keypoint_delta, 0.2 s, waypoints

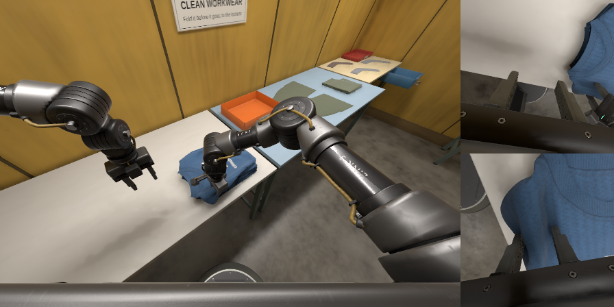R -66 629 351, -7 99 10, -61 -12 78, 42. L -294 453 281, 0 100 0, 79 0 61, 57. Base. Head 0 48. Camera 1505, 0 74 67, 100 0 0

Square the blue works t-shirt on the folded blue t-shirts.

R495502505500498501512505486 L500500501 B500500500
